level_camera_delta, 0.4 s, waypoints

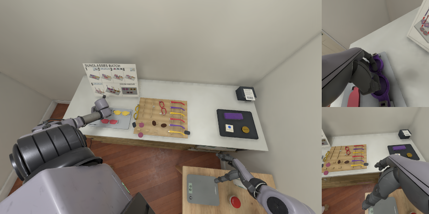R 268 583 -41, -57 82 -3, 44 34 83, 96, tips 15 -12 123, 26 105 124, 5 106 125, -16 106 122, -40 102 103. L -515 882 368, 1 99 13, 99 -3 10, 6, tips 16 -30 109, 22 -57 110, 5 -44 65, -12 -42 58, -28 -40 52. Base. Head 46 65. Camera 1727, 0 91 42, 100 0 0

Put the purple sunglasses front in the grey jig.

R499500500t500500500i500500500r500500500 L500506498500500500494t501495498i500505497m500500500r500500500l500501501 B500500500
